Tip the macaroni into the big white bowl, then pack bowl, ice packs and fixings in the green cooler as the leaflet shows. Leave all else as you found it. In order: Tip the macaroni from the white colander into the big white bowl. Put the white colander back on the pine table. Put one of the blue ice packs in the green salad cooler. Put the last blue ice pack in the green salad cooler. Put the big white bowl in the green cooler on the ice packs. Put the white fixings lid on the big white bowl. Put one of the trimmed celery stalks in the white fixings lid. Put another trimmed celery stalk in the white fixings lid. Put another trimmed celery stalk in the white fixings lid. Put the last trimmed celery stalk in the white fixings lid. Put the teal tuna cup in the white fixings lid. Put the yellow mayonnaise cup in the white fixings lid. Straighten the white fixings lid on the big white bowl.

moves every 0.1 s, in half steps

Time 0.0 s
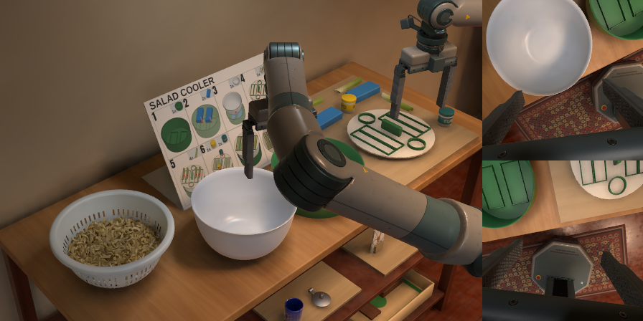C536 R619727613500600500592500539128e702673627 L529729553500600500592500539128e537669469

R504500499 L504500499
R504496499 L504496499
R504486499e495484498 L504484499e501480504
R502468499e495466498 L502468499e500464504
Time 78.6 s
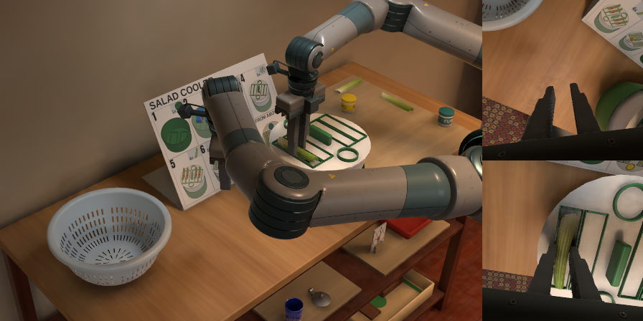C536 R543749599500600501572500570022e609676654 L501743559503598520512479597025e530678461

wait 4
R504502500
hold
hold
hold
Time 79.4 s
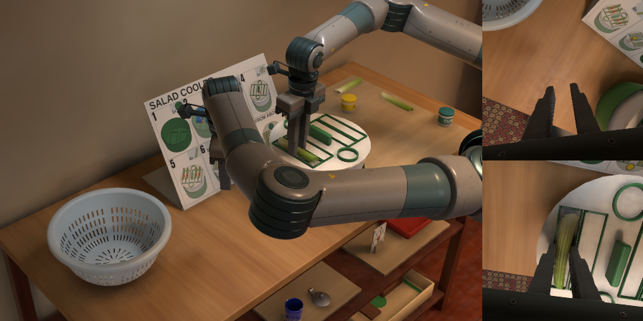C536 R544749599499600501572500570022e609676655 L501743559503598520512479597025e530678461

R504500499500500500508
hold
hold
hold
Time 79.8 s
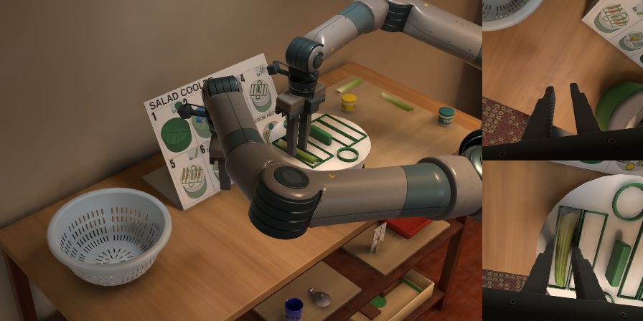C536 R544749599500600501572500570030e609676655 L501743559503598520512479597025e530678461

R502496499
R502480499
R503460501500502500509
R506442517500506500500
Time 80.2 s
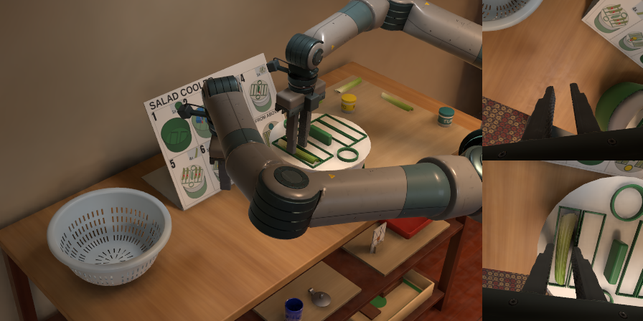C536 R544746600500600501572500569038e609675654 L501743559503598520512479597025e530678461

R511434541500514500500
R518450581500530500500
R522472616498546501500
R526494638500556500500
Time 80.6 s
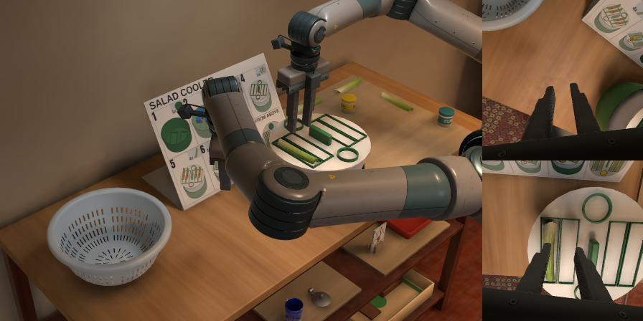C536 R545737611500600500582500558039e616670661 L501743558503598520512479597025e530678461

R527500646500558500500
R528508643500556500500
R528516643500556500500e550524560
R528528641500556500500
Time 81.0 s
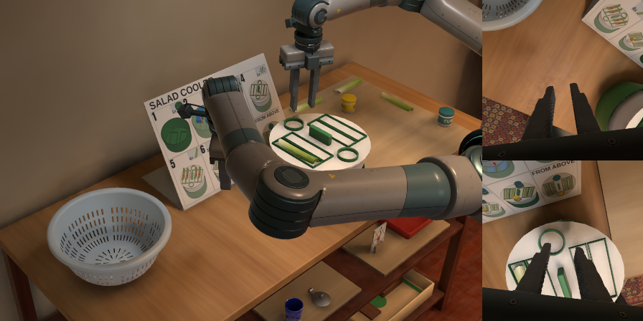C536 R550738636500600500596500527039e628671675 L501743559503598520512479597025e530678461

R525536640500556500500
R524544638500556500500
R526552636502556499500
R526562631502554499500
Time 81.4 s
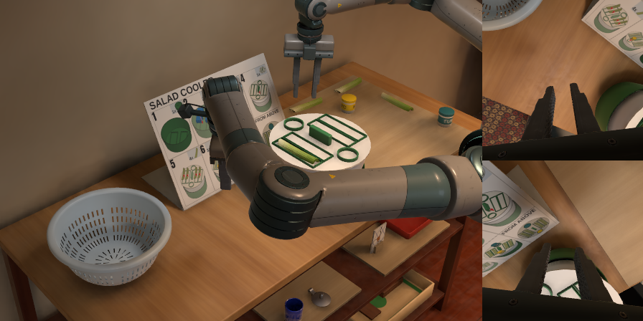C536 R553745661500600500600500493039e638675685 L501743559503598520512479597025e530678461

R525566628502554499500
R524570626502554499500
R524570626500556500500
R525570628501556502500e500556511
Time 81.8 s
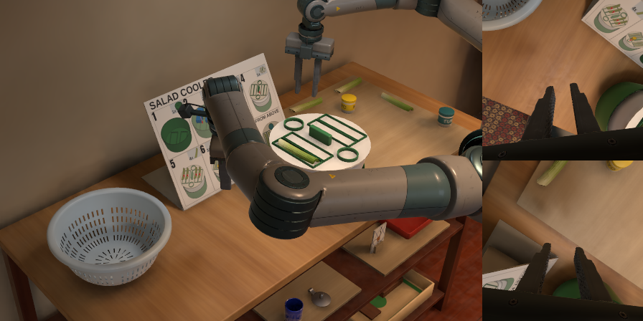C536 R557757684501600499592499461039e645683691 L501743559503598520512479597025e530678461

R525570628503556501500
R524568619503552501500
R523564613502550499500
R520556599502544499500
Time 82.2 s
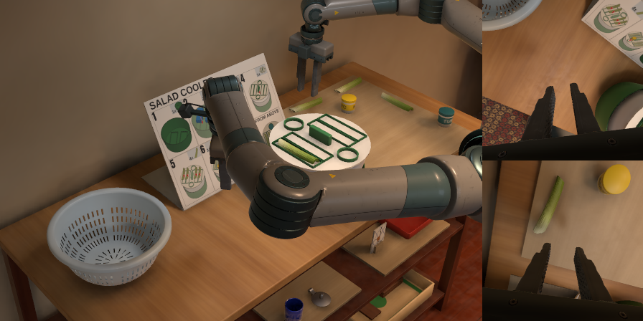C536 R561769706501600499575499433039e649689694 L501743559503598520512479597025e530678461

R519548585502538499500
R516538565503530501500
R511528547503522501500
R508516527503514501500
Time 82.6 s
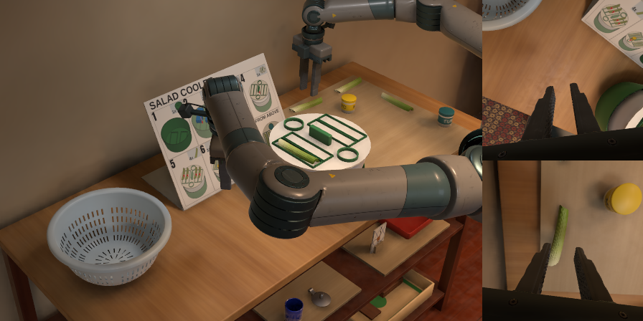C536 R563776719501600499560499420039e648695695 L501743559503598520512479597025e530678461

hold
hold
R503500497
hold
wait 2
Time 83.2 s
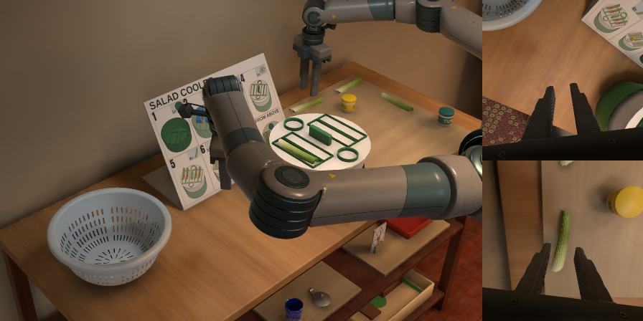C536 R563777721500600500557500418039e648695695 L501743559503598520512479597025e530678461

R500500496
R500500496500500500500
hold
hold
hold
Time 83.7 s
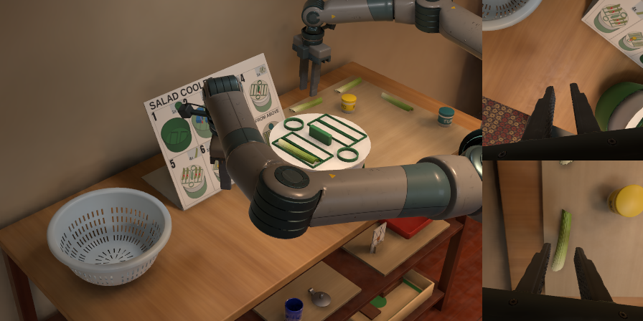C536 R563777721500600500557499418039e648696694 L501743559503598520512479597025e530678461

R504518494
R504538494500502500500
R506554493500504500500
R505558496
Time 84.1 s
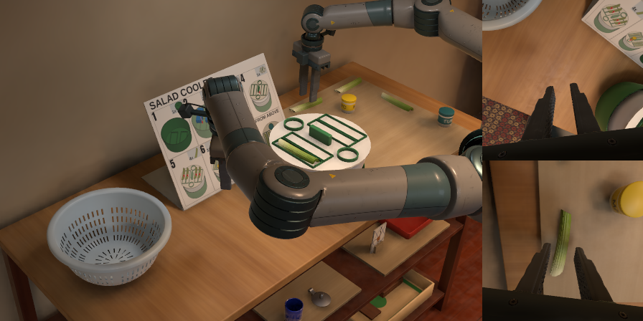C536 R563784720501600499556499417039e647698694 L501743559503598520512479597025e530678461

R505552496
R505542496
R505526496
R505510496503500501497
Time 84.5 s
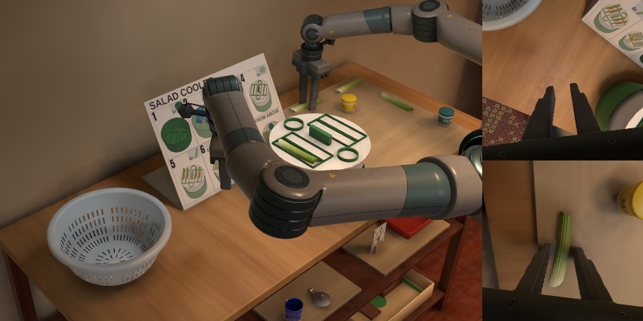C536 R563790720500600499556499417039e647703694 L501743559503598520512480597025e530678461

R503502497503500501496
hold
R503500497500500500497
hold
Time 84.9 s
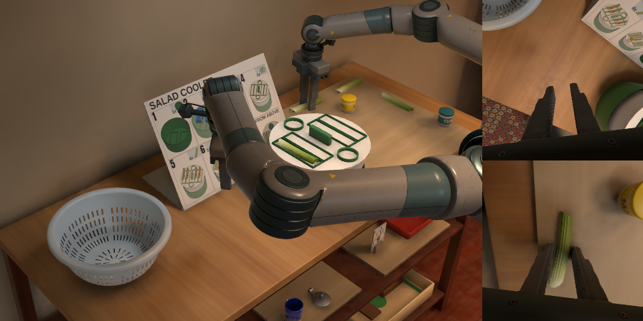C536 R563791720500600500556500417032e647703694 L501743559503598520512479597025e530678461

R505498496500500500497
hold
R503500497500500500497
hold
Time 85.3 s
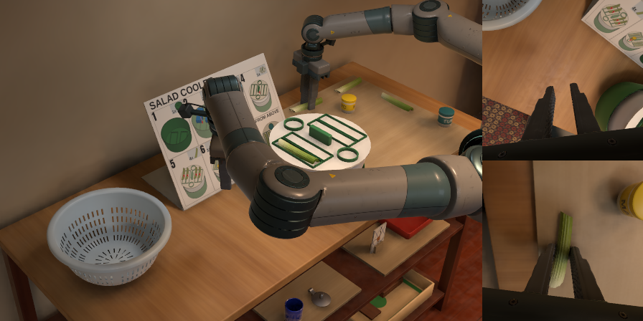C536 R563791721500600500556500417026e647703694 L501743559503598520512479597025e530678461

R502500495500500500497
hold
R505500496502500499497
hold
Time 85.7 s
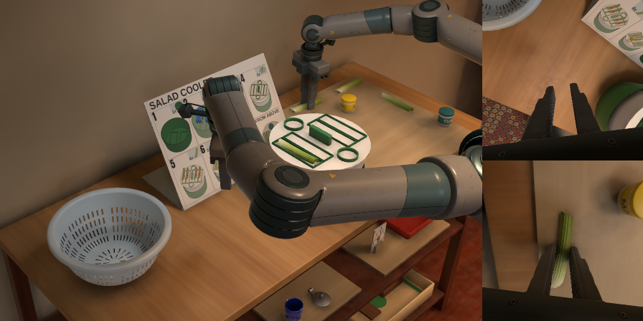C536 R563791720500600500556500417022e647703694 L501743559503598520512479597025e530678461

hold
R503496497
R503480497
R502456495
R502426489
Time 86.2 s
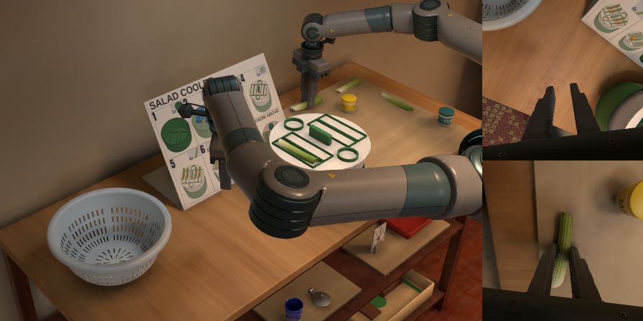C536 R563788720500600500556500417022e647701694 L501743559503598520512480597025e530678461

R502406476500494500500
R496402444500478500500
R491410409500460500500
R490420382500446500500e469464480
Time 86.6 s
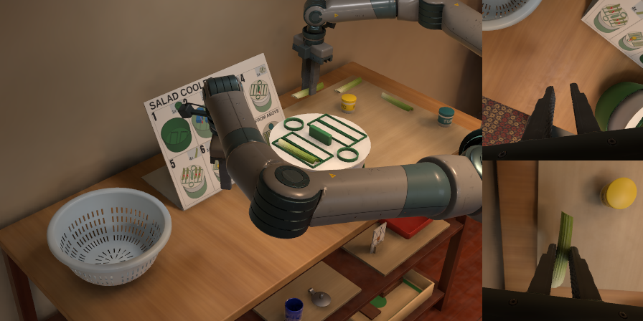C536 R562772713500600500565500424022e650692695 L501743559503598520512480597025e530678461

R487426370500442500500e463464475
R488428366500442500500
R488428366499442498500
R488428366499442498500
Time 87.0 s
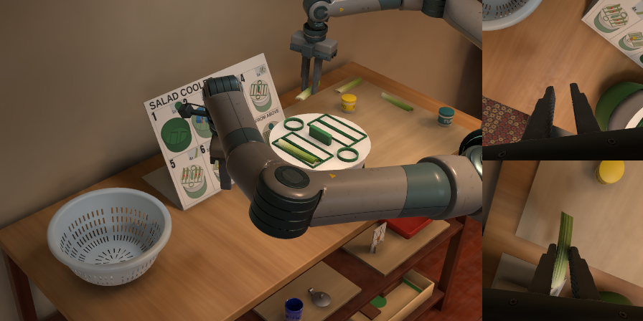C536 R560759691499600501587501450022e649683694 L501743559503598520512479597025e530678461

R487428364499440498500
R487432364499440498500
R486434362497440499500
R488442361497442499500
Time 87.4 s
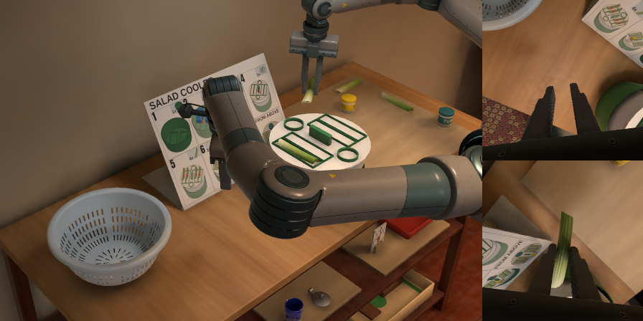C536 R558747668500600501599500484022e643676689 L501743559503598520512480597025e530678461

R487448357498442501500e431482447
R488458355500442500500e426482440
R487466351500442500500
R487478351500442500500
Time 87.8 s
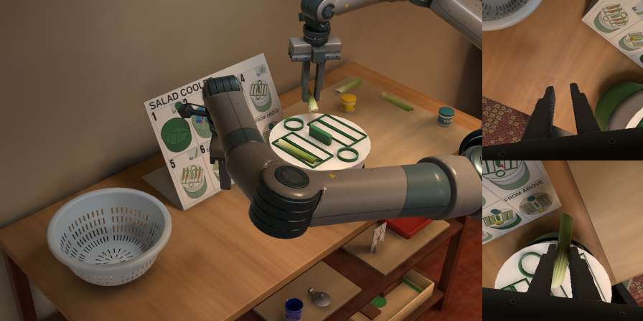C536 R555739643500600501598500519022e634670680 L501743559503598520512480597025e530678461

R487490351500442500500
R488500359499444498500
R489506369497446499500
R491516392498454501500
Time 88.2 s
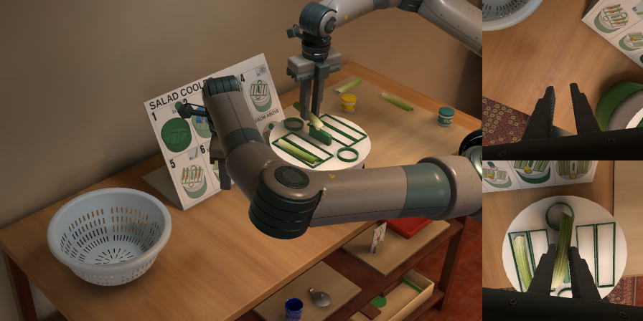C536 R552738619500600501586499551022e622669669 L501743559503598520512479597025e530678461

R494526415498462501500
R498534443498472501500
R501536468500480500500
R501526485500488500500
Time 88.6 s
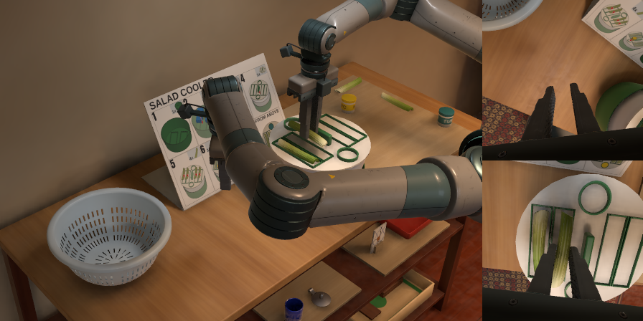C536 R551743607500600500574500567022e616673663 L501743559503598520512479597025e530678461

hold
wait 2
R504500499
hold
R506500500
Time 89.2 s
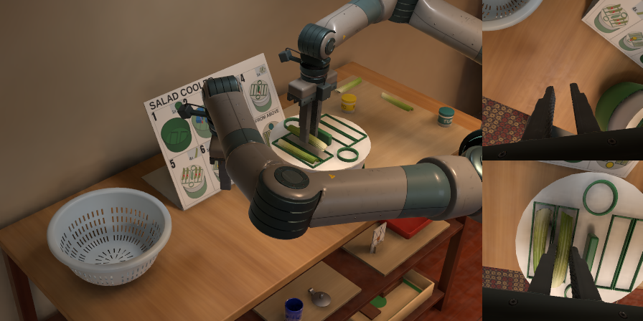C536 R551744607500600500573500569022e616674663 L501743559503598520512479597025e530678461

hold
hold
hold
R506510498500498500500
R506520498
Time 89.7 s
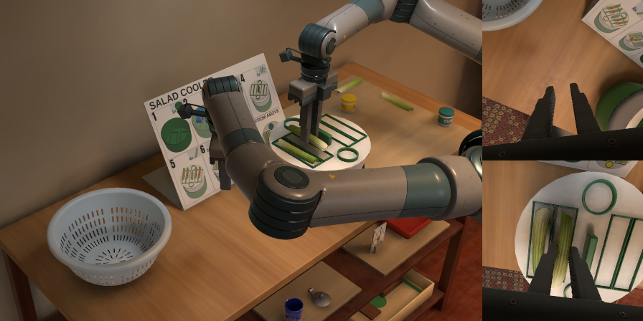C536 R552744607500600500572500569022e616674663 L501743559503598520512479597025e530678461

R506528498
R503526497500498500500
R501518497
hold
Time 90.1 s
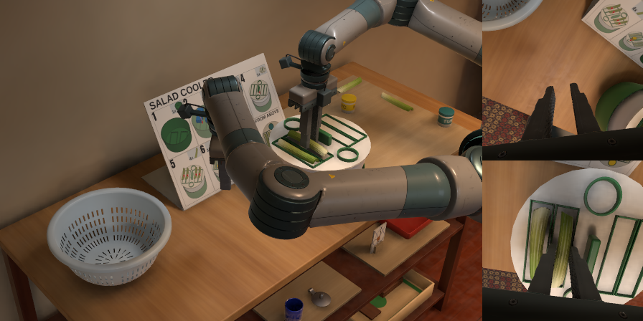C536 R552749607500600500572500570022e615676664 L501743559503598520512479597025e530678461

hold
hold
R504500499501500502508
hold
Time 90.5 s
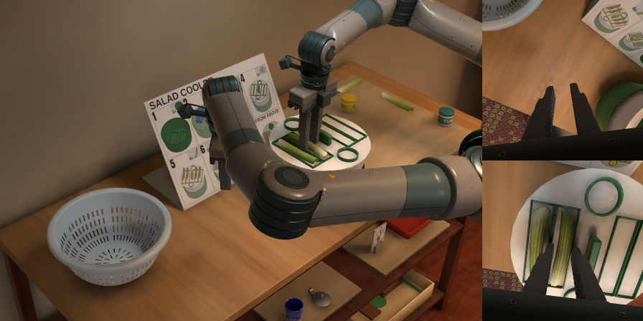C536 R552749607500600500571500570030e615677664 L501743559503598520512479597025e530678461

hold
hold
R503498497
R503480497
R504460500500500500510e501490497
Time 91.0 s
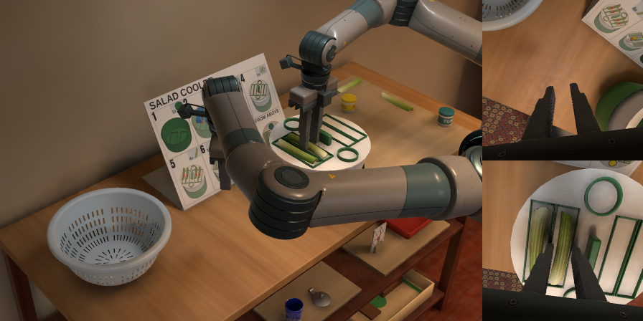C536 R552748607500600501571500570030e615676664 L501743559503598520512479597025e530678461

R518440519e514478510
R535434542e534480532
R558450574500502500500e557490560
R575474602e579506584
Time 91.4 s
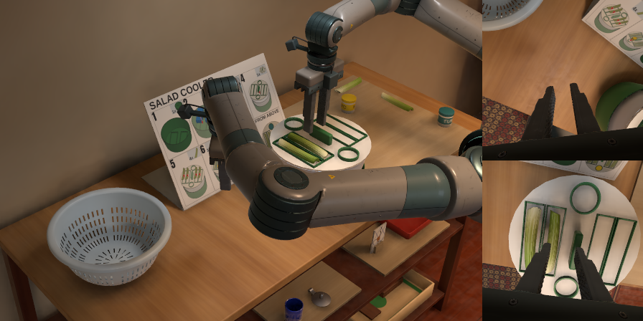C536 R556738613499600501572500570040e622670669 L501743558503598520512479597025e530678461

R588496619497504499500e594520595
R592508624e600530595
R592520624499504498500e602538588
R590530620e601546580
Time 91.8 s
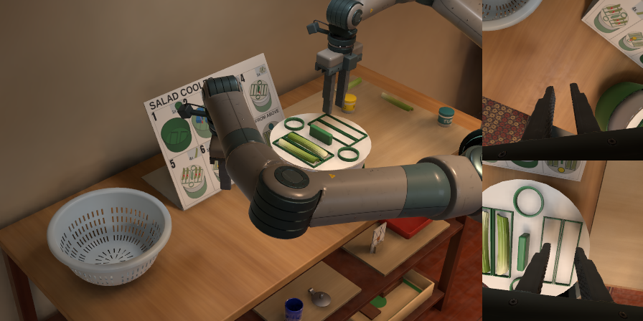C536 R571738634499600499573501568040e641671686 L501743559503598520512479597025e530678461

R589540618502504499500e601548571
R588546619e603552564
R587550617e602554556
R587552617501502497500e602558549
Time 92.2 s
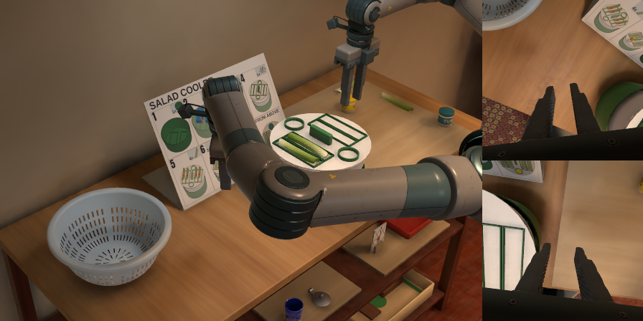C536 R586746655499600500574501567040e662678698 L501743559503598520512479597025e530678461

R586552615501504497500e601554541
R586552615e600550533
R584552616500504500500e597548525
R584554616e592546519
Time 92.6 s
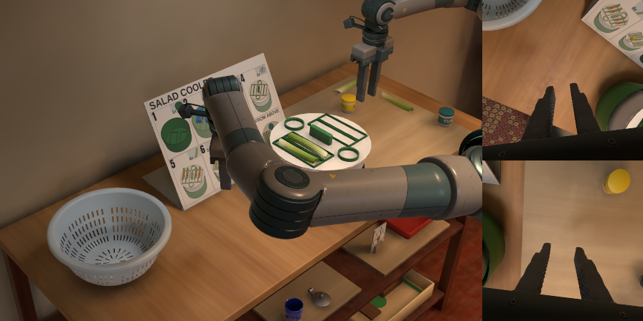C536 R601755676500600499575501566040e684685705 L501743559503598520512479597025e530678461

R584554616502504499500
R586554615
R586552615502504499500
R586552615
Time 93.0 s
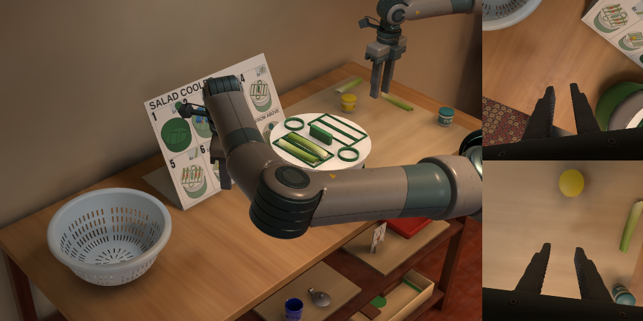C536 R615764697500600499577501564040e703692707 L501743559503598520512479597025e530678461

R584550614
R580548609502502499500e544524496
R571544597502504499500
R561538584
